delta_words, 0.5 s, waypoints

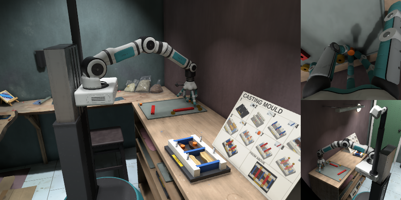R 278 561 1588, 0 100 0, 90 0 44, 17, tips 0 -17 147, 109 -35 133, 10 14 147, -9 12 147, -109 -35 133. Base. Camera 584, -1 33 94, 100 3 0

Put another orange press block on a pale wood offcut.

R left 2 up 26 near 16 close 15t500502499i500500500m499499499r501498499l502500501 B500500500
